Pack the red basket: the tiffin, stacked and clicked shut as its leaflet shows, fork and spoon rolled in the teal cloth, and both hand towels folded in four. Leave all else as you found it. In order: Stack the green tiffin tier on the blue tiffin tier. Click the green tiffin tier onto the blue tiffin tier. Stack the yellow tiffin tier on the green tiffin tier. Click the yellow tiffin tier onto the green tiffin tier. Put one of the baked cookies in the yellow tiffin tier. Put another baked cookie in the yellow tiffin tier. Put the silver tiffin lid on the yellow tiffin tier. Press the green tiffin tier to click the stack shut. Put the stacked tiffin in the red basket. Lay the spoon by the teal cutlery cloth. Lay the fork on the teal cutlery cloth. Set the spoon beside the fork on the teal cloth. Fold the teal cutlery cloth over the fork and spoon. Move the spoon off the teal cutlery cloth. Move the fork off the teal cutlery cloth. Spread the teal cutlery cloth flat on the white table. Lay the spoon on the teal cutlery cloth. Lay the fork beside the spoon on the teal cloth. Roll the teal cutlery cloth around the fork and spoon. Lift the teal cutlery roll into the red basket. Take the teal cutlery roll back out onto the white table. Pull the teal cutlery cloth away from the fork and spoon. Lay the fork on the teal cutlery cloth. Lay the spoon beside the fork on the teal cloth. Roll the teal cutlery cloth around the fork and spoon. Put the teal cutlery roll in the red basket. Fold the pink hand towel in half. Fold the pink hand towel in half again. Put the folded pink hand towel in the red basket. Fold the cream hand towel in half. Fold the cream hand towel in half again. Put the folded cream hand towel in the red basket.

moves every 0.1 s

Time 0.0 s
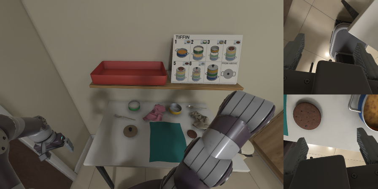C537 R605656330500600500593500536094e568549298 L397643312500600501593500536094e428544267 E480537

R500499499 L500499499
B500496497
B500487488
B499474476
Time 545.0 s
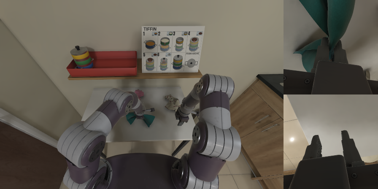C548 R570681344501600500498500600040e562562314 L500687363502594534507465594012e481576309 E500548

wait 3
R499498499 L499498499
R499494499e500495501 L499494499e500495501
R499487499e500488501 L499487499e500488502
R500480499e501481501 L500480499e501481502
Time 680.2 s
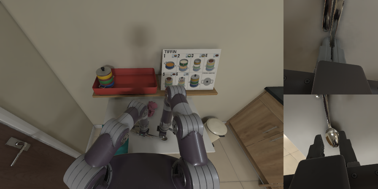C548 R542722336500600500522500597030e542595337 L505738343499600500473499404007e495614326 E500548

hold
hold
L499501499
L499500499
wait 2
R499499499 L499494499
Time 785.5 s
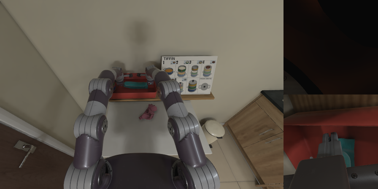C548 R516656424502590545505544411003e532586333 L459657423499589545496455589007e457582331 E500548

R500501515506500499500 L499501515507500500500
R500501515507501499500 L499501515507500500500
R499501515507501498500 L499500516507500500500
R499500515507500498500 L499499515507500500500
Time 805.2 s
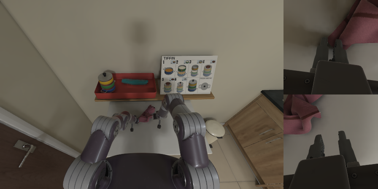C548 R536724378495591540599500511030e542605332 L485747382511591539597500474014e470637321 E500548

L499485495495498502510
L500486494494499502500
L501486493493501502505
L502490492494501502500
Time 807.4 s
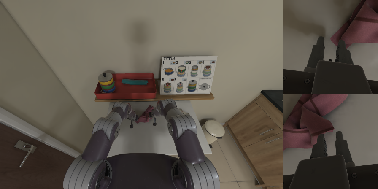C548 R527735389493591540599500516021e537621334 L483743383507595529597500477026e472627333 E500548

R494514509500504503500 L497503506501499500500
R495515508500505503500e499528493 L497505504
R496516507500505503500 L497506504501499500500
R497517505500505502500 L498507502500499500500
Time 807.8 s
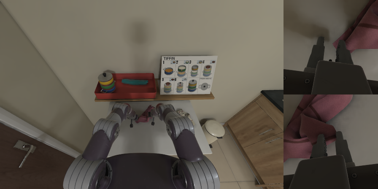C548 R525741392492592540599504510021e537631332 L482744386507595530598500479026e471630333 E500548

R498516503500504501497 L499507500
R499514500 L500507499
R500510499 L500505499
R500505500 L501502499
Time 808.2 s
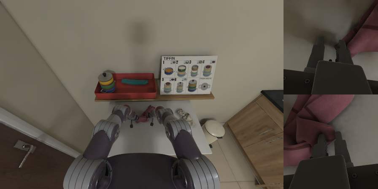C548 R524748394493592539600505506018e536638330 L482748386507595530598500479026e470634332 E500548

R500501499
L500499500
hold
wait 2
R500499499
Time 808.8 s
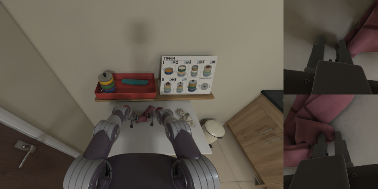C548 R524748394493591540600505506018e536639330 L482748386507595530598500479026e470635332 E500548

R500500499 L500500499
R500501499 L500501499
R500501500 L500501499
L500501499
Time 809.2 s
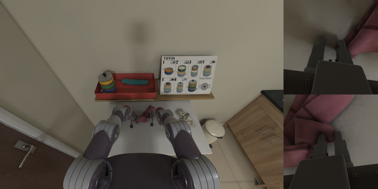C548 R524749394493592540600505506018e536640330 L482748386507595530598500479026e470636332 E500548

R500500500 L500501499
R499500499500500500495 L500502500
R497500499
R496500500500500500494
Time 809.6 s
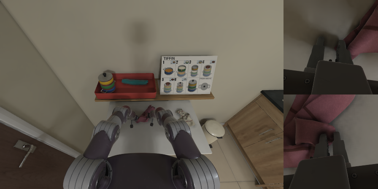C548 R524749394493592540600505506013e536641330 L482749387507595530598500479026e470637332 E500548

R495501500500500500494 L500501499
R496501500500500500495
hold
R499500499 L500502499
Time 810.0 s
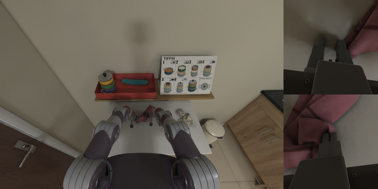C548 R523749395493592540600505506002e536642330 L482749387507595530598500479026e470636332 E500548

R499501499
L500501499
hold
hold
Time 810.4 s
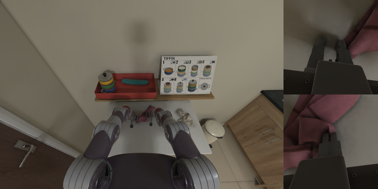C548 R522749395493591540600505506002e535642330 L482749387507595530598500479026e470637332 E500548

R501496498
R502492495
R504489493500500501500
R507488491
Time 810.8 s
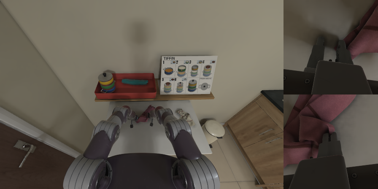C548 R523747393492591540600506506002e536638331 L482749387507595530598500479026e470636332 E500548

R509490490499502500500
R511493489498503500500
R514496488497503500500e507493497 Le500503500
R516497487497503499500e509494496
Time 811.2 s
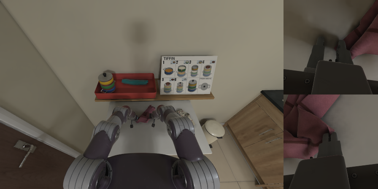C548 R529744388494593537600506502002e538632331 L482749387507595530598500479026e470637332 E500548

R519497486497503499500
R520497486498504500500
R517499487498503500500e510497496 Le500503500
R514499491498502500500e508500494 Le500503501
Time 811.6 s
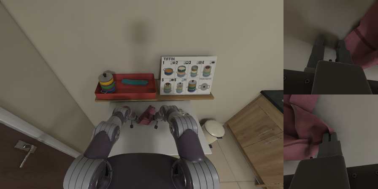C548 R535745384496594535600505498002e542630331 L482750387507595530598500479026e470637332 E500548

R508499495
hold
R501499499500500500500
hold
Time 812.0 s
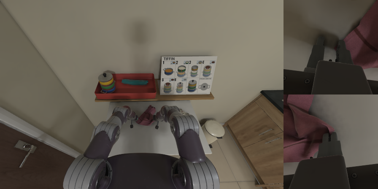C548 R538744383497594534600505497002e543629329 L482750387507595530598500479026e470637332 E500548

hold
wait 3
R501499499
R502499499
R504499498500501500500
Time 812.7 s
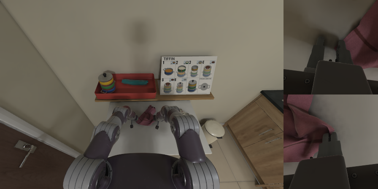C548 R538744382497594534600505497002e543629329 L482750387507595530598500479026e470637332 E500548

R505500497
R505500497
R505499497499501500500
R506498497
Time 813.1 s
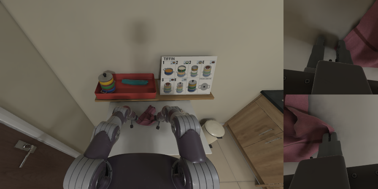C548 R540744382497594533600505495002e544629329 L482750387507595530598500479026e470637332 E500548

R506499496
R505500496500501500500
R505500497
R506499497499501500500
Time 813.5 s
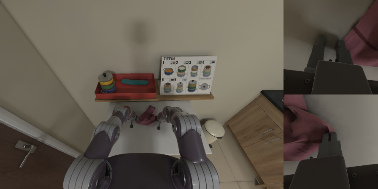C548 R542745381498594533600504494002e546629328 L482750387507595530598500479026e470637332 E500548

R506499497
R506499497
R505499496500501500500
R505499497
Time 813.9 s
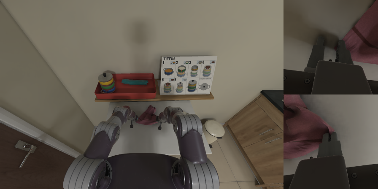C548 R544744380498595532600504493002e547629327 L482750387507595530598500479026e470637332 E500548

R506500496499501500500
R506499497499501500500
R506499497
R505499496500501499500
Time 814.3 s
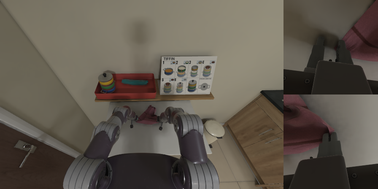C548 R547745378498595531600504492002e549629327 L482750387507595530598500479026e470637332 E500548

R505499496
R505499496499501500500
R506499497499501500500
R506499497
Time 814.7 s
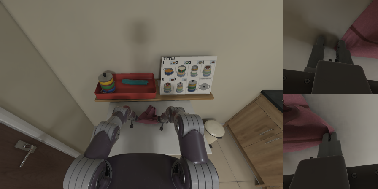C548 R549744378499595530600504491002e550628327 L482750387507595530598500479026e470637332 E500548

R506499496500501500500
R506499496
R506500496499501499500
R506500497499501499500
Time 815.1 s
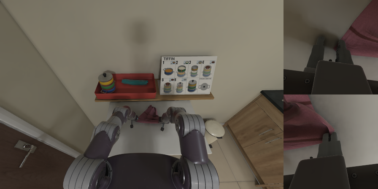C548 R551745376500595530599503490002e551628327 L482750387507595530598500479026e470637332 E500548

R499499500500500500500e500501499 L500499499
Re499501499
hold
L499499499
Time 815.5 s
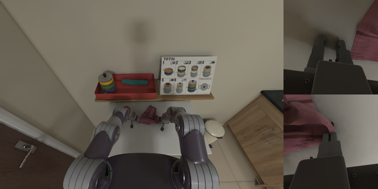C548 R551745376500595530599503490002e551628327 L482750387507595530598500479026e470637332 E500548

hold
hold
R500499499500501500500 L501495498
L502492497499501500500
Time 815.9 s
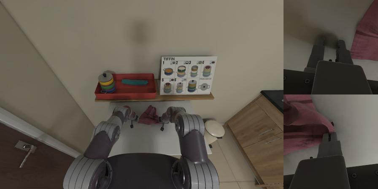C548 R551745377500595530599503489002e551628327 L482749386507595530598500479026e470637332 E500548

L505490496499502500500
L508491494498502500500
L511492494498503501500
L514496493498503501500
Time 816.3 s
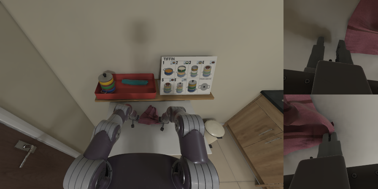C548 R551745376500595530599503489002e551628328 L486746384507596527597500475026e473632333 E500548

L517497494499503500500
L518498494498504500500
L517498494498504501500
L515499494498504501500
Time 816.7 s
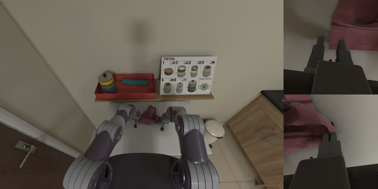C548 R551745376500595530599503489002e551628328 L493746383507597525596500471026e477632332 E500548

L512502494498503500500
L509505495498502500500
L505508496
L503508498499501500500
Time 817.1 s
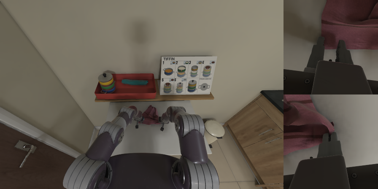C548 R551745377500595530599503489002e551628328 L497748381508597522595500468026e479635330 E500548

L501505498
hold
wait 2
L499500499
hold
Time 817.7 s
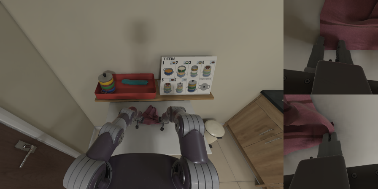C548 R551745377500595530599503489002e551628328 L497749381508597521594500467026e479638329 E500548

L500501499
L500501500
L500502500
L499502499500500500497
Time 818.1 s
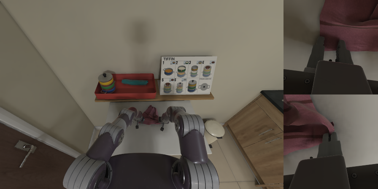C548 R551745377500595530599503489002e551628328 L497750381508597521594500467026e479639329 E500548

L500502499500500500492
L501502498
L503502497500500500495
L503502497
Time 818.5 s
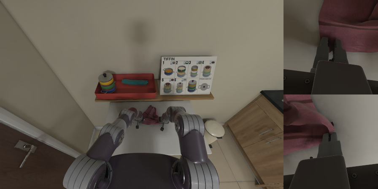C548 R551745377500595530599503489002e551628328 L498750382508597521594500467013e480640329 E500548

R500499499 L503502497500500500494
L504502496500500500494
L503502496500500500495
hold
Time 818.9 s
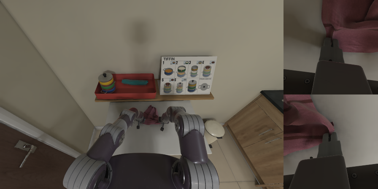C548 R551745377500595530599503489002e551628328 L500750381507597521594500467002e481640328 E500548

hold
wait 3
R500499499500499500500 L499500497500497499500
R500499498499498499500 L498498496500494498500
R499497497498497499500 L497494495500491497500
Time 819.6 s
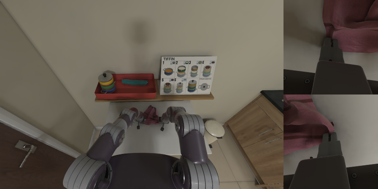C548 R551745376500596529600503491002e551628328 L499750380508597522596499471002e480639329 E500548

R499496496498496499500 L496489495499488497500
R498495494498495499500 L494486493499486497500
R498495492498495499500 L494485491499486497500
R497494492498495498500 L494484489499487497500
